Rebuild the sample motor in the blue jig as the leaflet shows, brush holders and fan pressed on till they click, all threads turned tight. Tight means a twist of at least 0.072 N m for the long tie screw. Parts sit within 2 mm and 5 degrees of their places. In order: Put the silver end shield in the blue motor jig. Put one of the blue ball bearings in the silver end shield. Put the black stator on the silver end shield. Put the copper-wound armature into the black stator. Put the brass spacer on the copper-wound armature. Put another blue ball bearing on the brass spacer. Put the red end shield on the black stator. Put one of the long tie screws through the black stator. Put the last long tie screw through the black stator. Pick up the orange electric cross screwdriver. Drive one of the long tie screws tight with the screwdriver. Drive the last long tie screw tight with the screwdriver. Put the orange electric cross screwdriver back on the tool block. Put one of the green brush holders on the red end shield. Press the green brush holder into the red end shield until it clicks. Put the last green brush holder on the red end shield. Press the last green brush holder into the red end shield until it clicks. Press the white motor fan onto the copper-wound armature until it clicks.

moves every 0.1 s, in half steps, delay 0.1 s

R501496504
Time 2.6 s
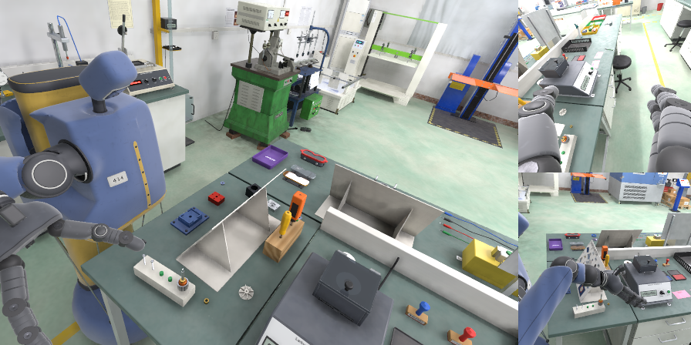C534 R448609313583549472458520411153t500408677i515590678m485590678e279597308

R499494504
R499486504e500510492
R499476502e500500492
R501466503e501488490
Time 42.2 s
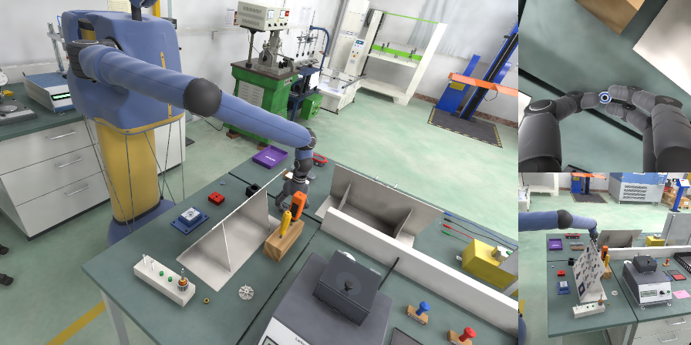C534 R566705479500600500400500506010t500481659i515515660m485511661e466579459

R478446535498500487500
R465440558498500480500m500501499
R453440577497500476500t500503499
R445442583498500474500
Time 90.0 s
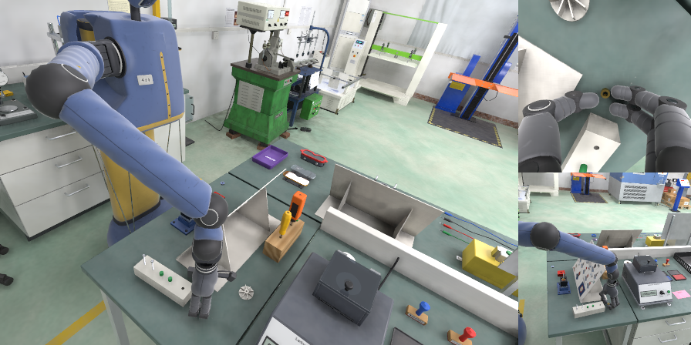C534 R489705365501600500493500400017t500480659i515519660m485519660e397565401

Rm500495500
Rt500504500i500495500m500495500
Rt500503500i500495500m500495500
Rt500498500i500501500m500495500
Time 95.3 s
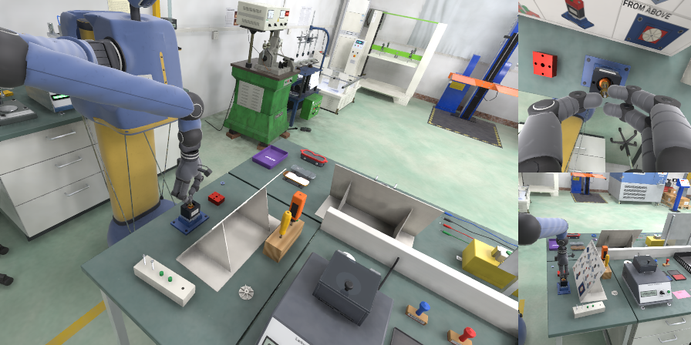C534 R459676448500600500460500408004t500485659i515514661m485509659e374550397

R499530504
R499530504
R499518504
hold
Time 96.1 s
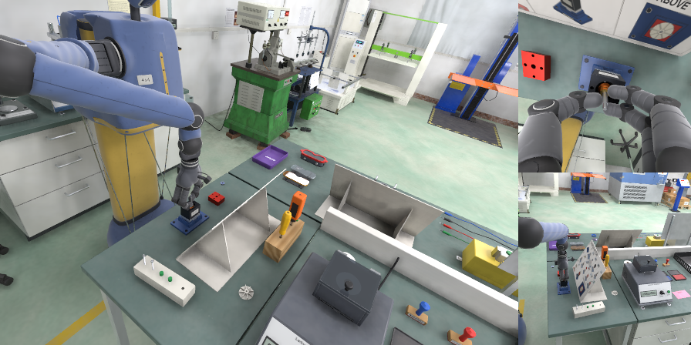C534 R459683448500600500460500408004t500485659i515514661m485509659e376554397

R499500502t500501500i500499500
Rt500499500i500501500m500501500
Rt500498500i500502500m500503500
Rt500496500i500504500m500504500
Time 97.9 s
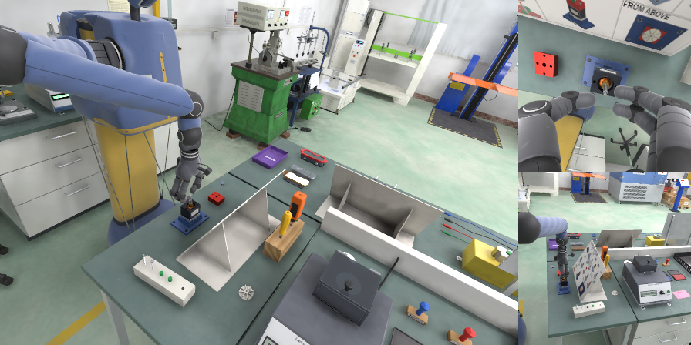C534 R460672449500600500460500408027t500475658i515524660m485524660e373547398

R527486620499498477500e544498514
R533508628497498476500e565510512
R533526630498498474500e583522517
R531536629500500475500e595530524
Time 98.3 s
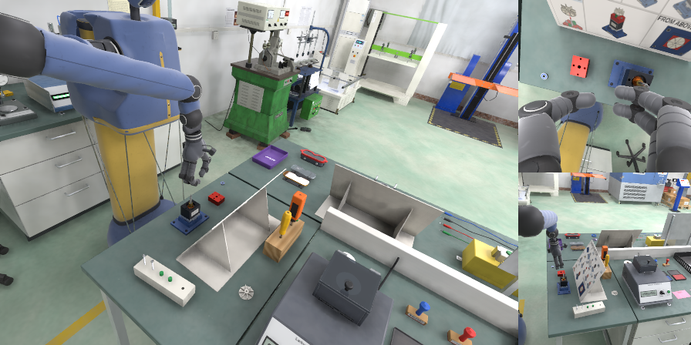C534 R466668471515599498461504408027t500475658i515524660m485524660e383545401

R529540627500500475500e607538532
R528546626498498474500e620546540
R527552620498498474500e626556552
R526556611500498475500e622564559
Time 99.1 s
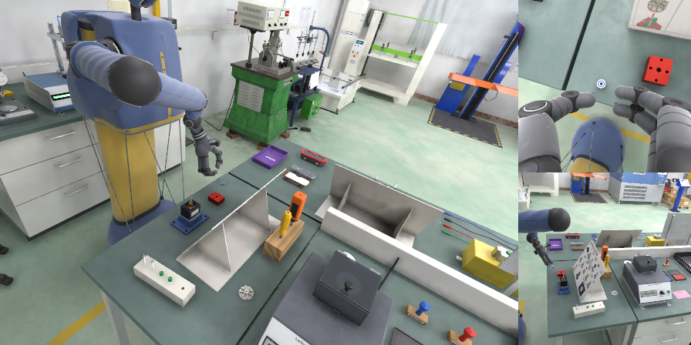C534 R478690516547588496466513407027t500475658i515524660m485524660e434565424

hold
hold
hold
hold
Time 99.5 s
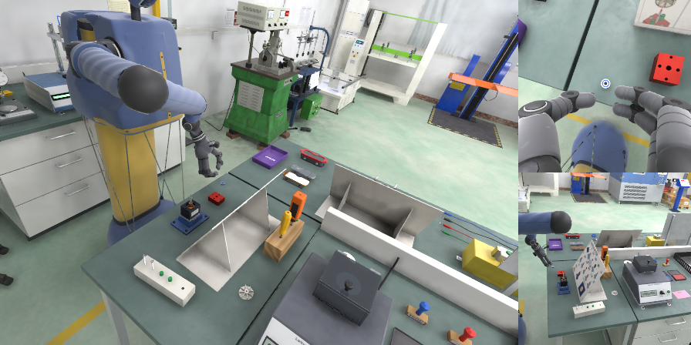C534 R478691517548587496466514407027t500475658i515524660m485524660e434566424

hold
R501500503
hold
hold
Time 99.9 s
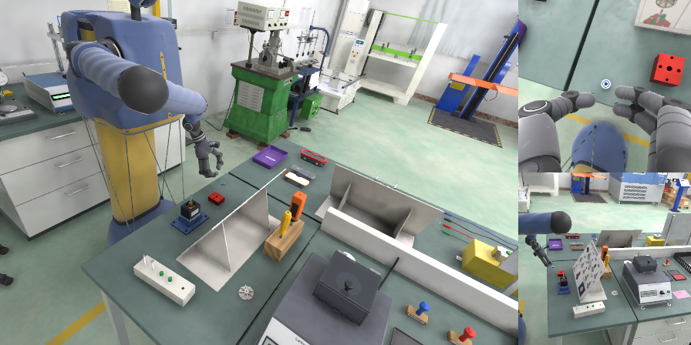C534 R478691517548587496466514407027t500475658i515524660m485524660e434566423

R499498502
hold
R506502502500500508500
R516510501502500521500
R530520499503500537500
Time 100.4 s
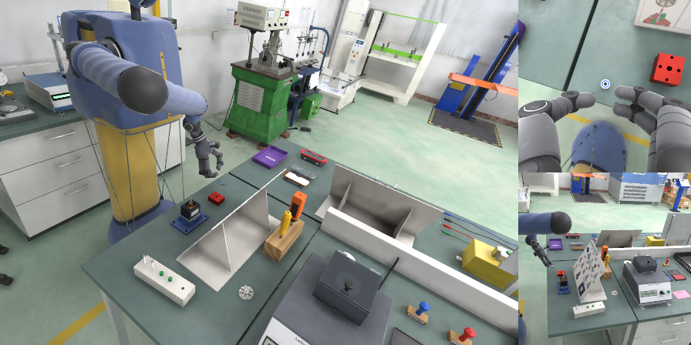C534 R479692517545589496466513407027t500475658i515524660m485524660e434566424

R539530497504500547500
R539536497505500552500
R530538499505500550500
R516534501504500539500
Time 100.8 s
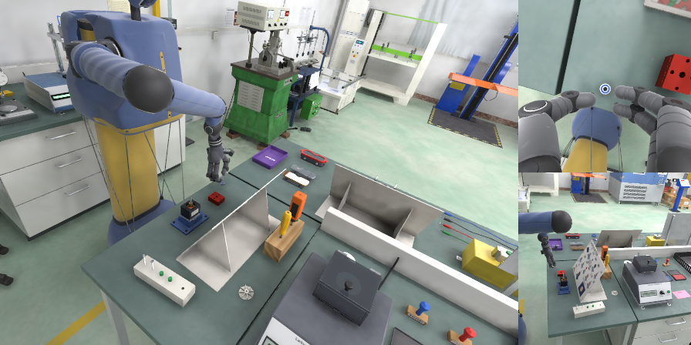C534 R486699516513599499463504407027t500475658i515524660m485524660e440568428

R506526502502500520500e520516517
R499516502500500506500
hold
hold
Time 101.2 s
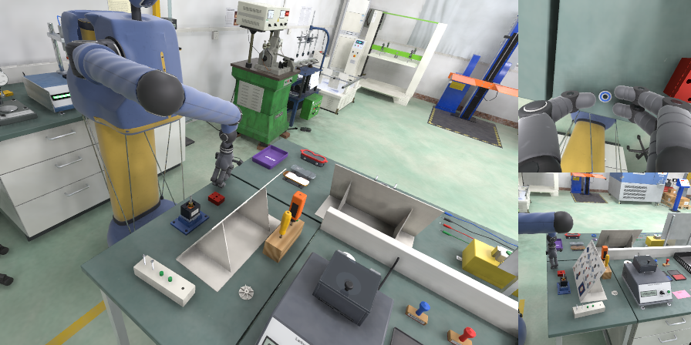C534 R487704516500600500463500407027t500475658i515524660m485524660e443569430

hold
R501498503
R503502503
R501504503499498497500
R499506502
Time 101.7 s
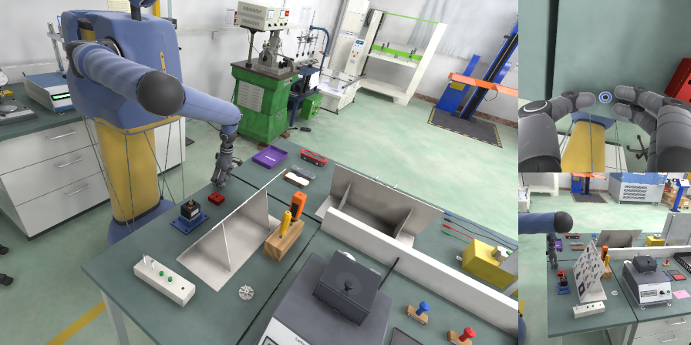C534 R487705516500600500463500407027t500475658i515524660m485524660e443570431

R499506502
R501508503
R501506504
R499498502
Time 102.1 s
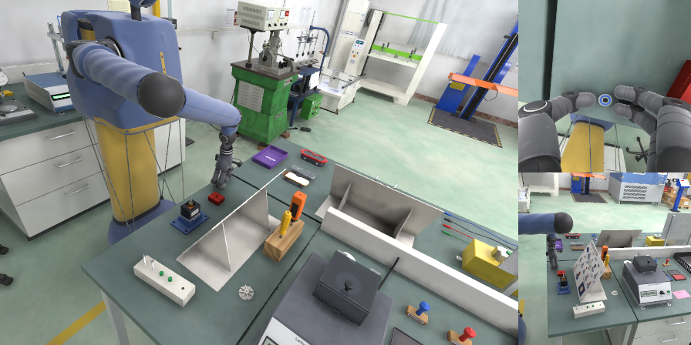C534 R487707515501600500464500407027t500475658i515524660m485524660e443571431

hold
R499498504
R499498504
hold
Rm500499500
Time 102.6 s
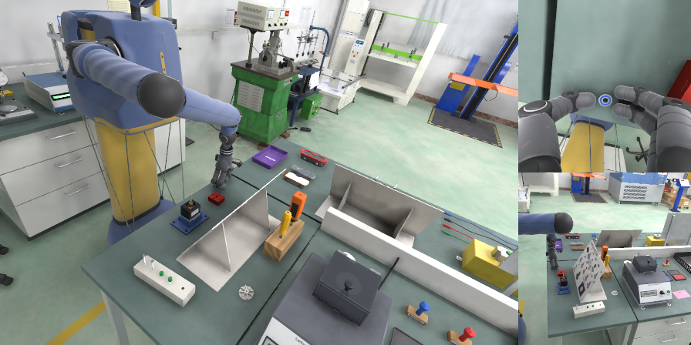C534 R487707516501600500463500407027t500475658i515524660m485524660e443571431

Rt500502500i500499500m500498500
R499496504499502502500t500505500i500495500m500495500
R497492503
Rt500504500i500495500m500495500
Rt500503500i500495500m500495500
Ri500495500m500495500
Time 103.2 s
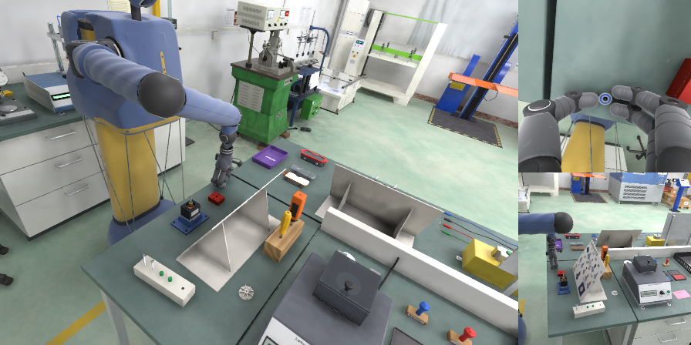C534 R487706516500600500463500407016t500480658i515519660m485518660e443570431

Rt500503500i500495500m500495500
Rt500503500i500495500m500495500
Rt500501500i500495500m500495500
R499498504t500499500i500495500m500500499
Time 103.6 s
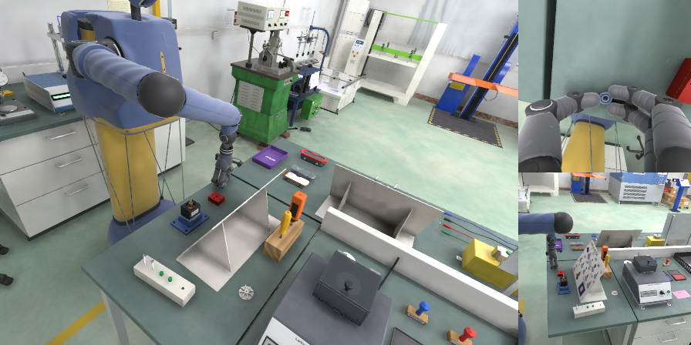C534 R487706516500600500463500407010t500482659i515514660m485514660e443570431

Ri500494499m500501499
Ri500494499
Rt500503499i500499499m500497500
Rt500504498m500496499
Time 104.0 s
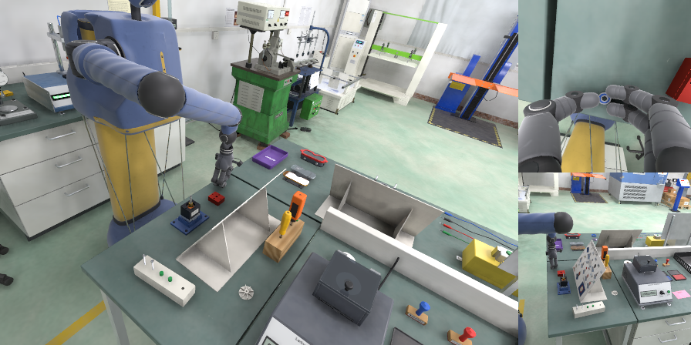C534 R487706516500600500463500407009t500481659i515510661m485515660e443570431

Ri500500498
Rt500503499
Ri500499499
hold
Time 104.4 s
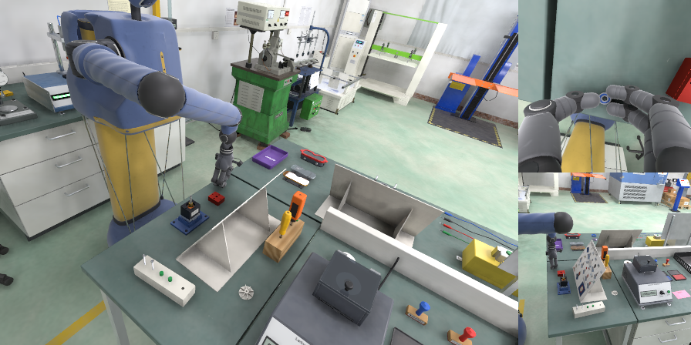C534 R487706516500600500463500407009t500481659i515512660m485514661e443570431

hold
R497488501
R496474499
R491456481
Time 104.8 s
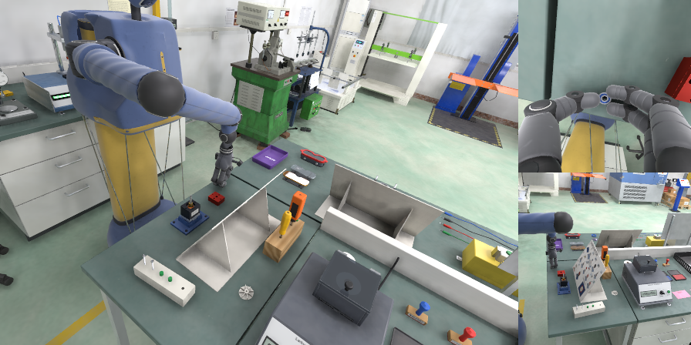C534 R486703516500600500463500407009t500481659i515512660m485514661e442569430

R484446457
R473440431
R466436414
R463434405e400450437
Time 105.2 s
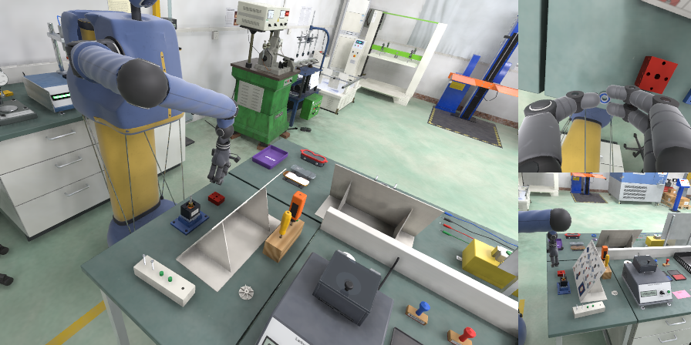C534 R481692502500600500463500407009t500481659i515512660m485514661e428560420

R463436403e395450440
R463440403e393456446
R462442402t500503498
R460444400499500502500
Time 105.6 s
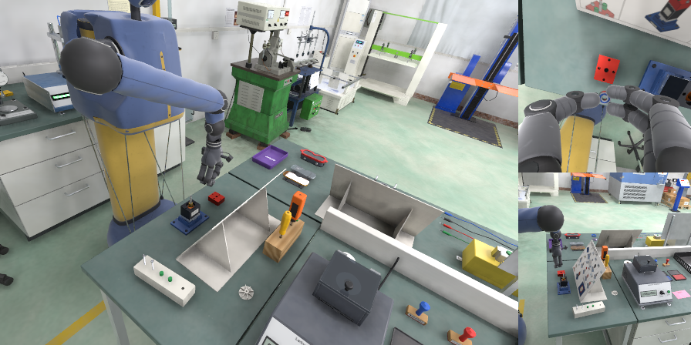C534 R474680483501600500463500407009t500481659i515512660m485514661e412552411

R460444400
R463446398e391476466
R462452400e396478472
R465464410e409486478
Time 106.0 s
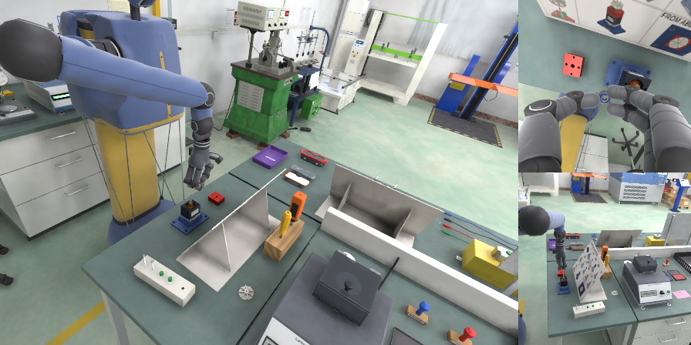C534 R465668458500600500463501407009t500482659i515512660m485514661e382545400

R471482426
R484502457
R496516486t500503499i500499500
R501514503
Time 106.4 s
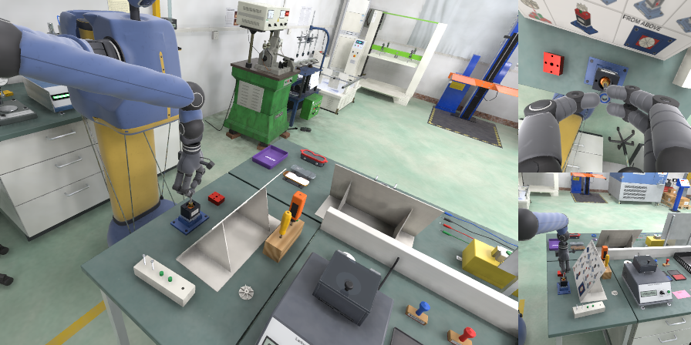C534 R461668448500600500463500407009t500482659i515512660m485514661e373546398

hold
hold
hold
hold
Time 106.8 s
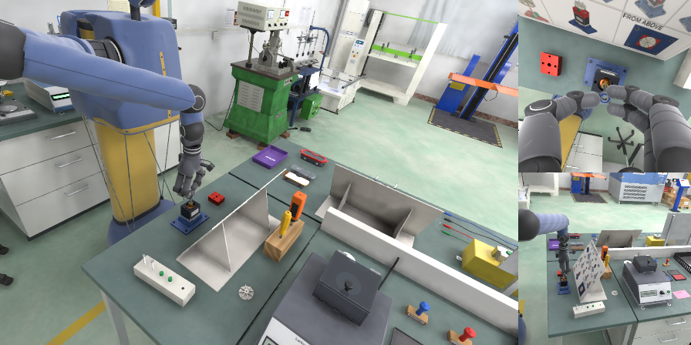C534 R461669448500600500463500407009t500482659i515512661m485514661e373546398

hold
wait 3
R501498503
R502500501
hold
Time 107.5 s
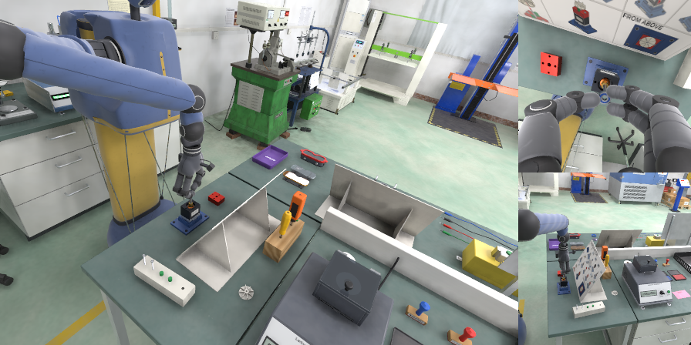C534 R461669448500600500463500407009t500482659i515512661m485514661e373546398

hold
hold
R499500504501500498500
hold
R497504501
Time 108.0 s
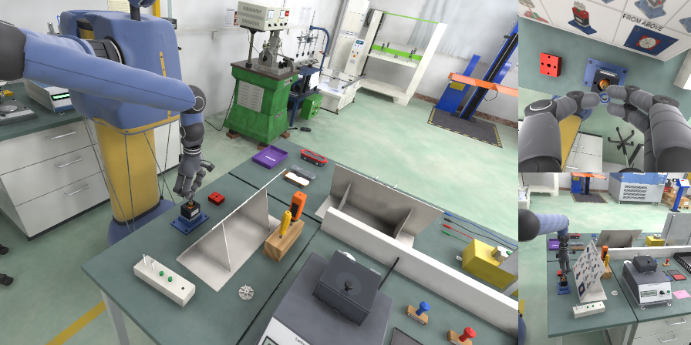C534 R461669448500600500463500407009t500482659i515512661m485514661e373547398

R499506502
R499510504
R499510504
R499510504
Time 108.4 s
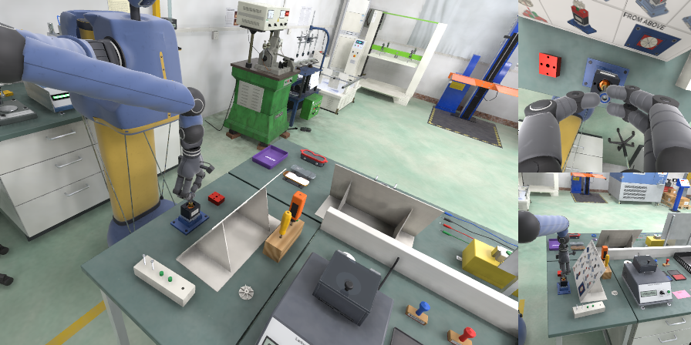C534 R461671447501600500463500407009t500482659i515512661m485514661e373548397

R499510502
R499512502
R499516504
R501522504
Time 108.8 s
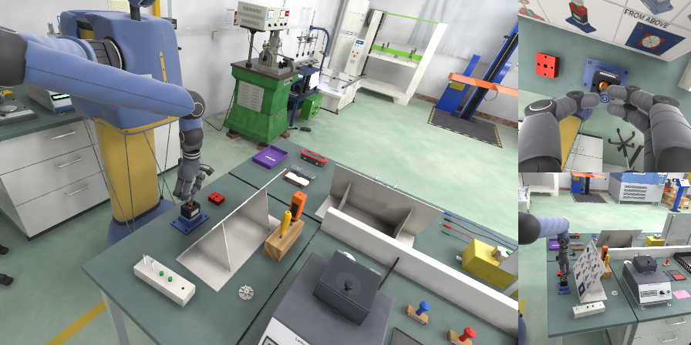C534 R461674447501600500463500407009t500482659i515512661m485514661e374549397

R501522503
R499522502
R499518504
R499510504e501506498
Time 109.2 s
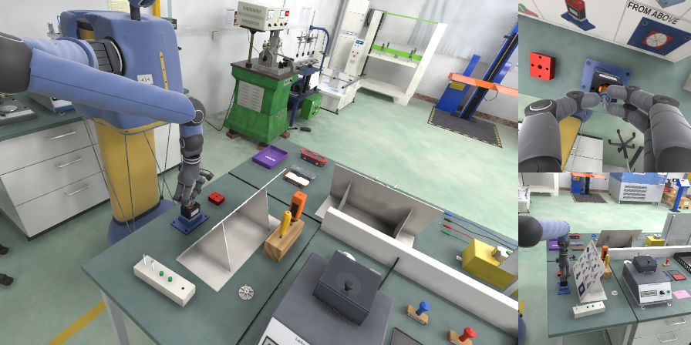C534 R461680447500600500463500407009t500482659i515512661m485514661e375553396

hold
hold
hold
R499500502t500502499m500497499
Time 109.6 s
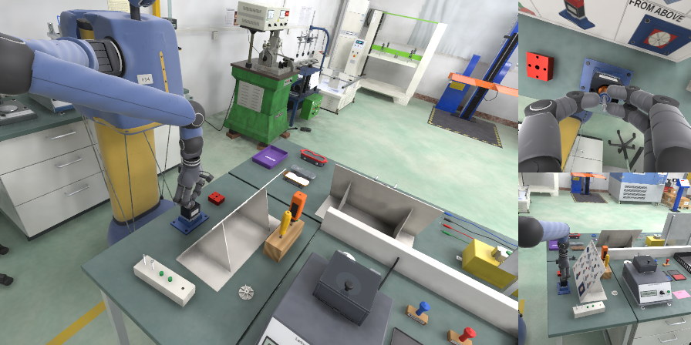C534 R461681448501600500463500407009t500482659i515512661m485514661e376553397

Rt500501500i500499500m500499500
Rt500499500i500501500m500501500
Rt500497500i500502500m500503500
Rt500496500i500504500m500504500
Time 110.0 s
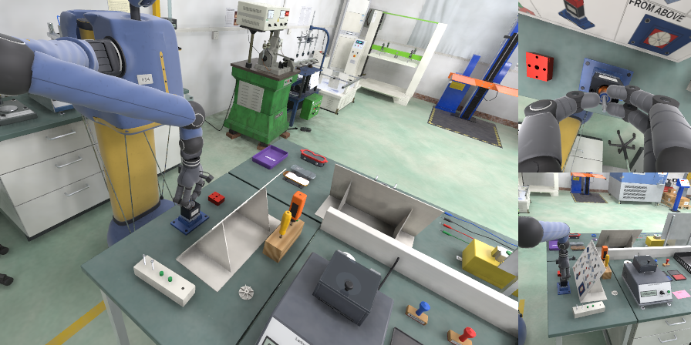C534 R461681447501600500463500407011t500481659i515513661m485515661e376553397

Rt500493500i500510500m500508500
Rt500497499i500509499
Ri500506499
hold
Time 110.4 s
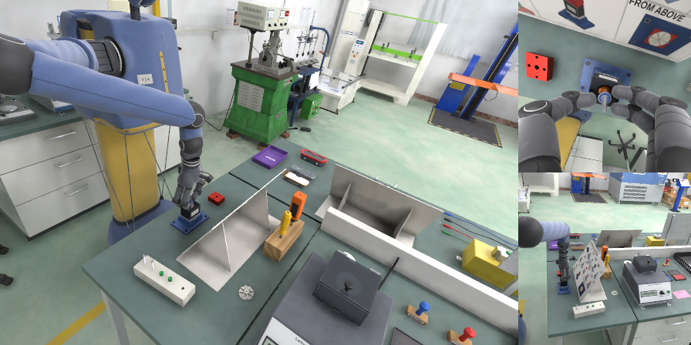C534 R461681447501600500463500407024t500476658i515522660m485522661e376553397

Rm500500499
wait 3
R501470503
R501442503
R499428504
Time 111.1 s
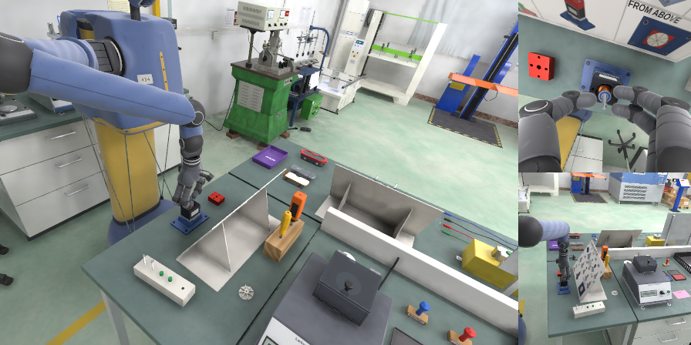C534 R462675447501600500463500407024t500476658i515522660m485522660e374550397

R499434504e483464507
R499458502e490478505
hold
R499498502
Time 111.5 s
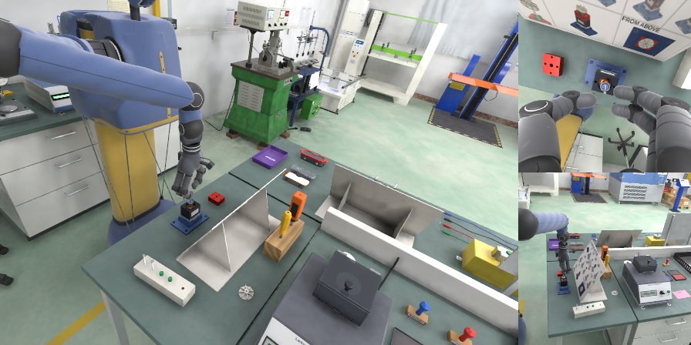C534 R461667448501600500463500407024t500476658i515522660m485522660e372545398

hold
Rt500500501m500501501
Rt500492508i500508507m500508507
Rt500473519i500529518m500529518
Rt500454520i500546519m500546519
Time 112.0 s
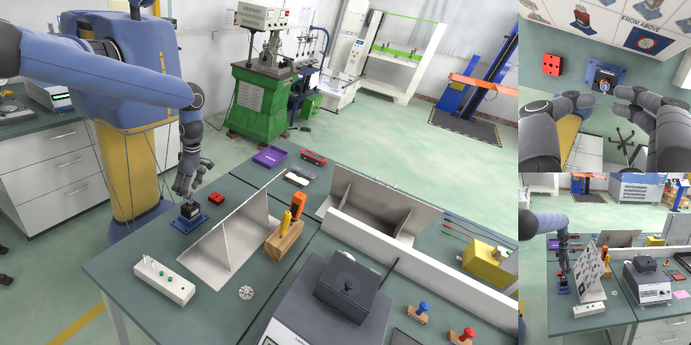C534 R461667447501600500463500407033t500472663i515527665m485527665e372545398

Rt500444509i500552510m500553510
Rt500460500
Rt500477496i500519498
Ri500511498m500511498
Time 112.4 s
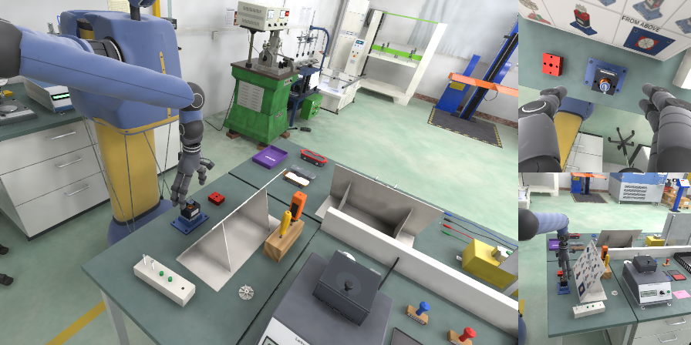C534 R461667447501600500463500407147t500413678i515582680m485582680e372545398

hold
R498498508t500504500i500497499m500497499
R491500529498502493500t500512500i500489500m500488500
R480504557496506486500t500512500i500489500m500489500
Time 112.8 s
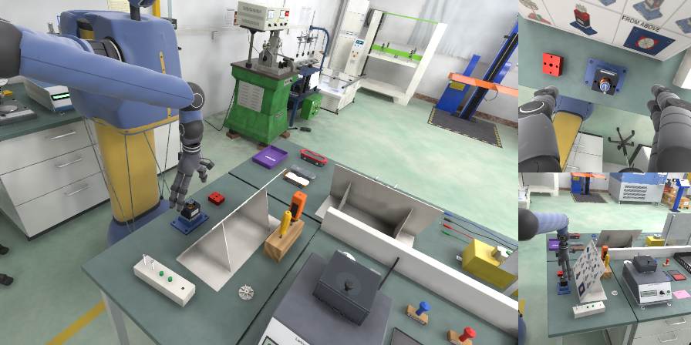C534 R461667448501600500463500407152t500411677i515586679m485585679e371545398

R475510586493510477500t500511499i500489499m500489499
R479516609492512472500t500507500i500489500m500489500e517514499
R496526618493512470500t500506500i500489500m500489500e560512510
R522534616493514468500t500506500i500488500m500488500
